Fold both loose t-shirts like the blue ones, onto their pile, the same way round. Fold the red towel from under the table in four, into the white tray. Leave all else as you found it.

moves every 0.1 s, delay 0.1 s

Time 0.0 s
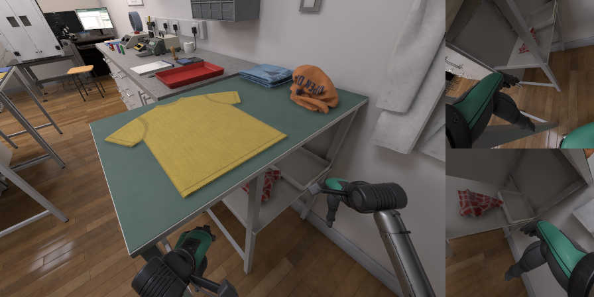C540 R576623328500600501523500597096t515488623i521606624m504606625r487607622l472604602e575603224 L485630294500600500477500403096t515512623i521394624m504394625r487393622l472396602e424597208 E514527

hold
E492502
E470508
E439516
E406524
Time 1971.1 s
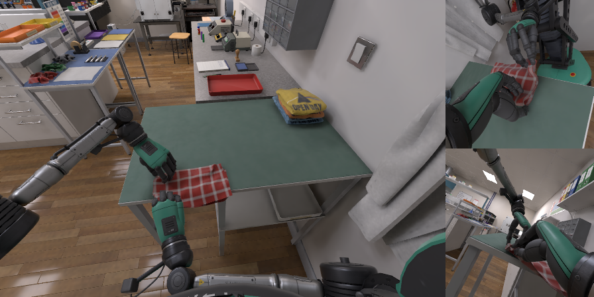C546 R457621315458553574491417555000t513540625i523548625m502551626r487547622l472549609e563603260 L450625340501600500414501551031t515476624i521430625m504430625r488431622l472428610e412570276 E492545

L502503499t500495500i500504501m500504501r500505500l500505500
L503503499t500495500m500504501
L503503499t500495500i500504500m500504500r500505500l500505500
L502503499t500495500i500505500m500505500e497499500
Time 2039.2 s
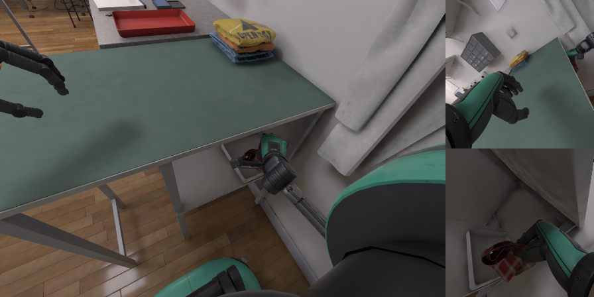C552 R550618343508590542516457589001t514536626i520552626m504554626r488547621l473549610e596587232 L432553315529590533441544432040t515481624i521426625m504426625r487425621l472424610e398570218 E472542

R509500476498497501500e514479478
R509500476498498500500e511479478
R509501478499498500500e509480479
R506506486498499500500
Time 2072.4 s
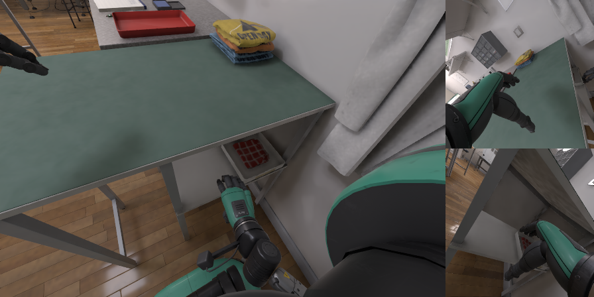C552 R517627304490590542479456588096t515488623i521604625m504606625r487607621l472605602e592576209 L431544304525590536449544426096t515512623i521394624m504394625r487393621l472395602e394567210 E472542

hold
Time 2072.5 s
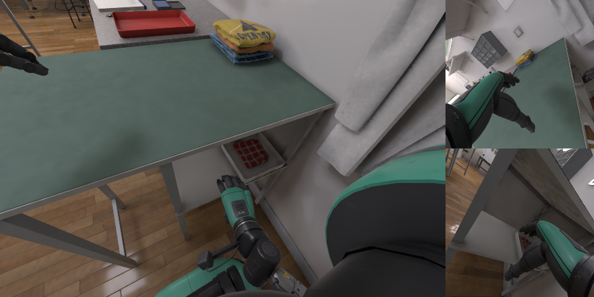C552 R517627304490590542479456588096t515488623i521604625m504606625r487607621l472605602e592576209 L431544304525590536449544426096t515512623i521394624m504394625r487393621l472395602e394567210 E472542

hold
hold
hold
hold
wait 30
done
